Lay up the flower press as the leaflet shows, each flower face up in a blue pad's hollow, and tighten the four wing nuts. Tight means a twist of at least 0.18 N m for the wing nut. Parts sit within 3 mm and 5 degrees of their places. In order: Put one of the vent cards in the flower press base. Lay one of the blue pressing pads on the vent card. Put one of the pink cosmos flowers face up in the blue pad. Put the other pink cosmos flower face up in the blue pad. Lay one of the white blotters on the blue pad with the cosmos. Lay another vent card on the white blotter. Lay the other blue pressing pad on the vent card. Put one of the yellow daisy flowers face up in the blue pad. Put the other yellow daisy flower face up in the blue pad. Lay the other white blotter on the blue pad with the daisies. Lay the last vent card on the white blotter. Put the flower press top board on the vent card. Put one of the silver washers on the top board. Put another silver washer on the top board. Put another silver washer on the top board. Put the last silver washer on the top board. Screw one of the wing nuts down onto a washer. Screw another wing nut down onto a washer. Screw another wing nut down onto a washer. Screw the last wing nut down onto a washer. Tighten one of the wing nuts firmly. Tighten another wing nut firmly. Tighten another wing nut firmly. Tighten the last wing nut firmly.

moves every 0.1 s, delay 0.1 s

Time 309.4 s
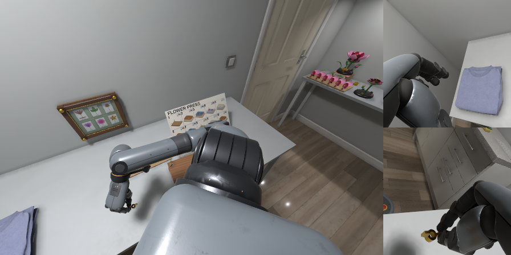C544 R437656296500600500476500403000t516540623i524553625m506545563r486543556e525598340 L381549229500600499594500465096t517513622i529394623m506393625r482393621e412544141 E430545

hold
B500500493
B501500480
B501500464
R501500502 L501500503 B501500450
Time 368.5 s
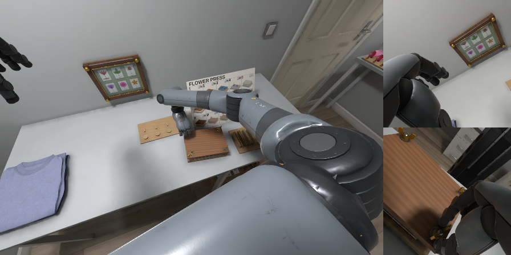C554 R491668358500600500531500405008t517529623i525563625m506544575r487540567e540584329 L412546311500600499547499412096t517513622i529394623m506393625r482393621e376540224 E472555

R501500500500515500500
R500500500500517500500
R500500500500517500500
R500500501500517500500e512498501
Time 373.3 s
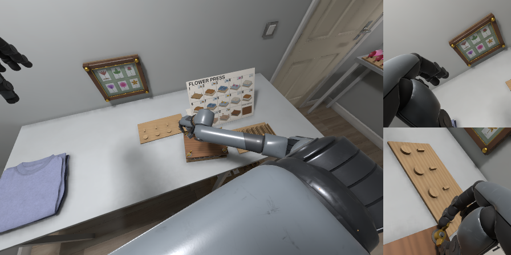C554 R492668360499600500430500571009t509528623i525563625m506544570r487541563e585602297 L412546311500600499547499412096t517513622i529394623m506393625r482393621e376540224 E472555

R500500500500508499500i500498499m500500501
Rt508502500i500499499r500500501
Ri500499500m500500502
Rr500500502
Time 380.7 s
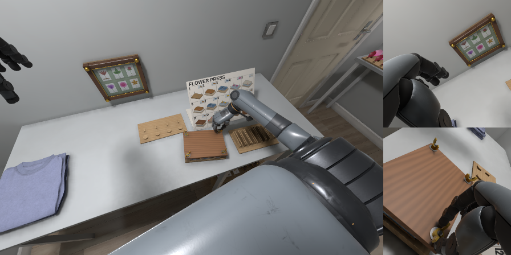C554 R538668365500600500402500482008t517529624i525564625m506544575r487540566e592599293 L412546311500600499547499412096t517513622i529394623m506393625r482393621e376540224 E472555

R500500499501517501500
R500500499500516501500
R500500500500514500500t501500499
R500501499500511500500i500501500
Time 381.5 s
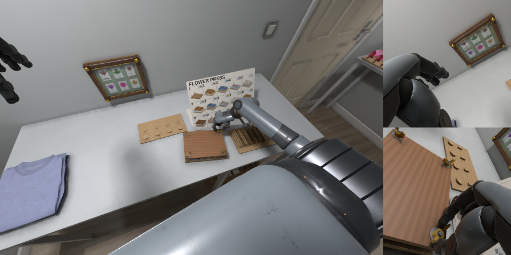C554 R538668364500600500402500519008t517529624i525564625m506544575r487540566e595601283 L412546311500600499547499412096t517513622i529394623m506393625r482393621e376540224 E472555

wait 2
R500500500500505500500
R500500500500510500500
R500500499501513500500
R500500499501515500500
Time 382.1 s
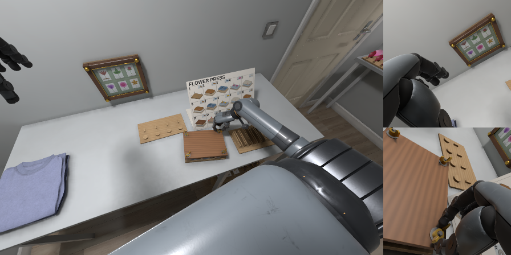C554 R538668364500600500403500526009t516528624i525563625m506544575r487540566e595601281 L412546311500600499547499412096t517513622i529394623m506393625r482393621e376540224 E472555

R500499499500516500500t501501500i500501500
R500500499500517500500
R500500499500517500500t502502500
R500499498500517500500
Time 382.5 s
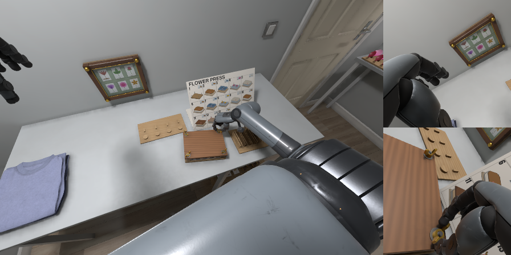C554 R539668364500600500412500548009t516528624i525564625m506544575r487540566e595603275 L412546311500600499547499412096t517513622i529394623m506393625r482393621e376540224 E472555

R500500498500517500500
R499500499501517500500i500499500
R499500498501517499500t503501500
R499500498500517499500
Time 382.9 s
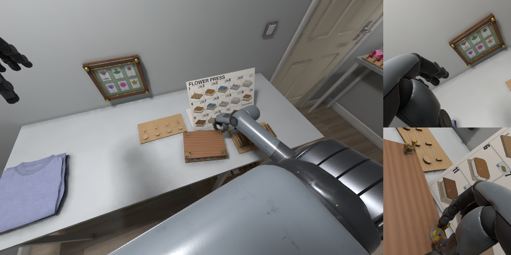C554 R539668364499600500427499569008t516529624i525564625m506544575r487540566e592607268 L412546311500600499547499412096t517513622i529394623m506393625r482393621e375540224 E472555

R499500499500516500500
R499500499500516500500
R499500498500517500500
R498500498500517500500
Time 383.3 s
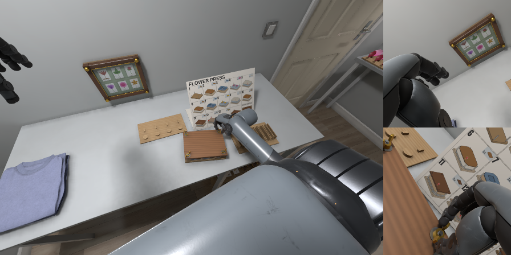C554 R539668364500600500447500585008t516529624i525564625m506544575r487540566e586612262 L412546311500600499547499412096t517513622i529394623m506393625r482393621e375540224 E472555

R498500499500517499500
R498500499500517499500t504501500i500499499
R498500499500517500500
R498500499500517500500
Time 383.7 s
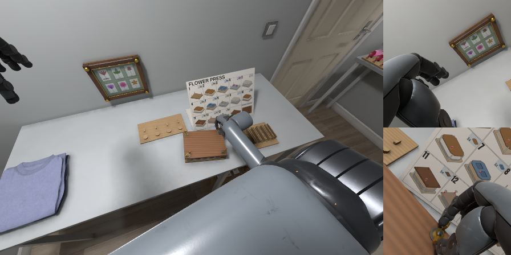C554 R539668364500600500470500595008t516529624i525564625m506544575r487540566e576617257 L412546311500600499547500412096t517513622i529394623m506393625r482393621e375540224 E472555

R498500499500514500500
R498500499500511500500t505501500e489504497
hold
R497500500500502499500
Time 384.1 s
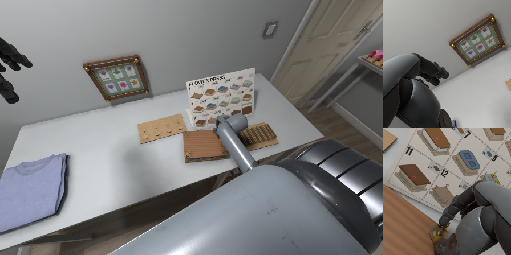C554 R539668364499600500490500600008t516529624i525564625m506544575r487540566e569619254 L412546311500600499547500412096t517513622i529394623m506393625r482393621e376540224 E472555

Rt505500500
hold
Rt506501500
R498500500500496500500
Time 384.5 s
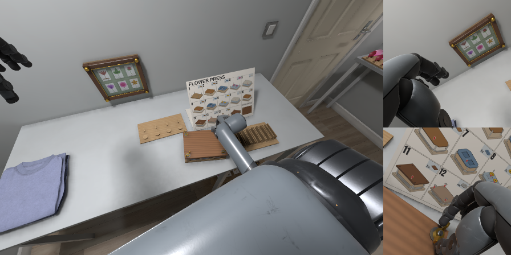C554 R539668364500600500492500600008t516529624i525564625m506544575r487540566e568619254 L412545311500600499547500412096t517513622i529394623m506393625r482393621e375540224 E472555

R498500500500492501500
R497499500500487501500
R497498500500483500500
R497494500500481500500
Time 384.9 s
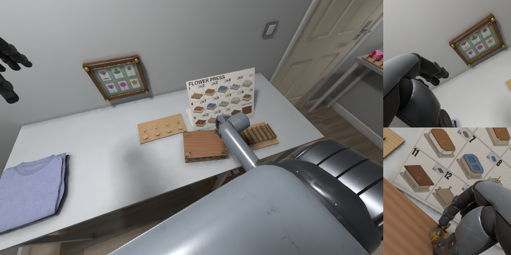C554 R539668364500600500477500597008t518529624i525563624m506544575r487540566e573618255 L412545311500600499547500412096t517513622i529394623m506393625r482393621e375540224 E472555

R497491500500480500500i500500501
R495490498499480500500
R493491496499481501500t501502499
R492494494500481501500t498501500
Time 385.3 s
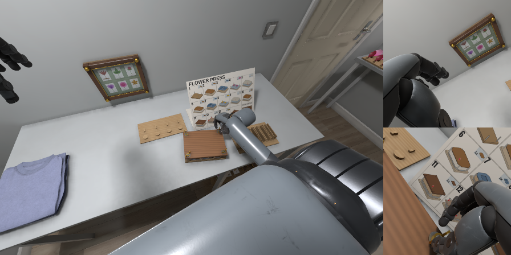C554 R538664363500600500450500586008t521529624i525564625m506544575r487540566e585613261 L412545311500600499547500412096t517513622i529394623m506393625r482393621e376540224 E472555

R490496492500481500500t496499500
R489496491500481500500
R488496491499481500500
R488497491499481500500t499500500
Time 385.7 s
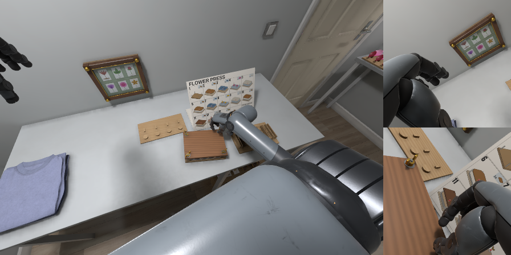C554 R533663360500600501427500568008t518529624i525563625m506544575r487540566e592607265 L412545311500600499547500412096t517513622i529394623m506393625r482393621e376540224 E472555

R488497491500481500500
R488496491500481501500
R488496491499481501500
R488497491499482500500
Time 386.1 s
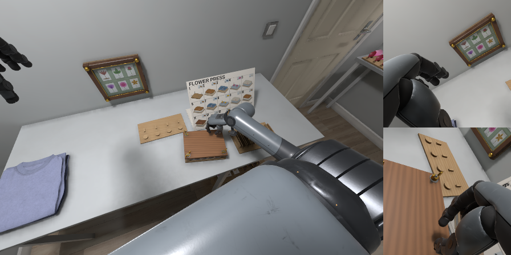C554 R528661356500600501410500544008t517529624i525563625m506544575r487540566e597602271 L412545311500600499547500412096t517513622i529394623m506393625r482393621e376540224 E472555

R488497491499482500500
R488497491500481500500
R488499490500481500500
R488499490499481500500
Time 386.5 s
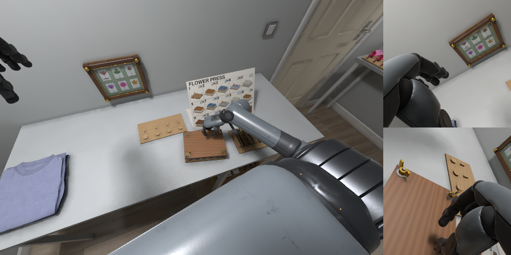C554 R522660351500600501401500517008t517529624i525563625m506544575r487540566e599599278 L412545311500600499547500412096t517513622i529394623m506393625r482393621e376540224 E472555

R488500490499481500500
R489500491500481500500
R488500491500481500500
R488499490499481500500
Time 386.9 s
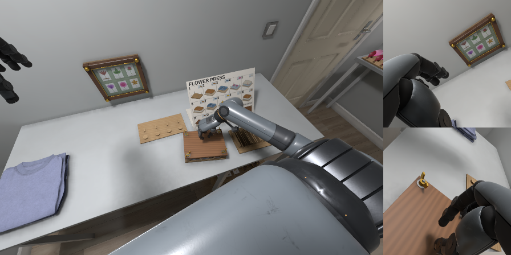C554 R517660347500600501401500487008t517529624i525563625m506544575r487540566e597598285 L412545311500600499547500412096t517513622i529394623m506393625r482393621e376540224 E472555

R488499490499482500500
R488500491500482500500
R488500490500481500500
R488500490499481500500
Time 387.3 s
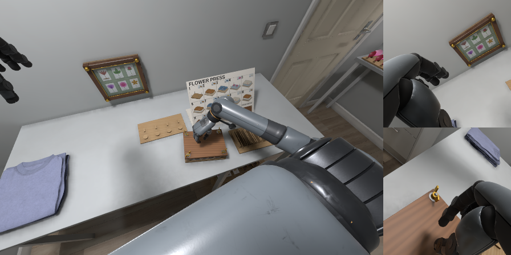C554 R512660343500600501409501459008t517529624i525563625m506544575r487540566e594598292 L412545311500600499547500412096t517513622i529394623m506393625r482393621e376540224 E472555

R488500491499481500500
R488500490500481500500
R488501490500481500500
R488501490499482500500
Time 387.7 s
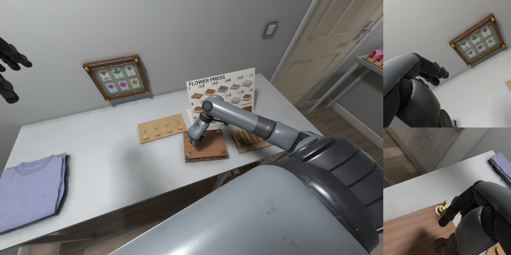C554 R506660338500600500425500434008t517529624i525563625m506544575r487540566e588598298 L412545311500600499547500412096t517513622i529394623m506393625r482393621e376540224 E472555

R488501490499482500500
R488501490500481500500
R488501489500481500500
R488501489500481500500
